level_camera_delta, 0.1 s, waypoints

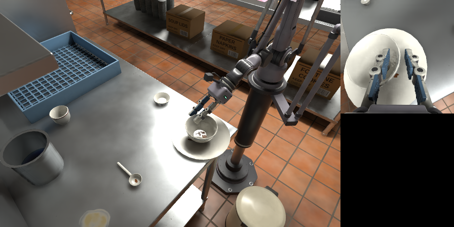R 84 594 530, -69 60 -39, -33 22 92, 30. Camera 655, -1 74 67, 100 2 0

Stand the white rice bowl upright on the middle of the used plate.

R500500501501501500506
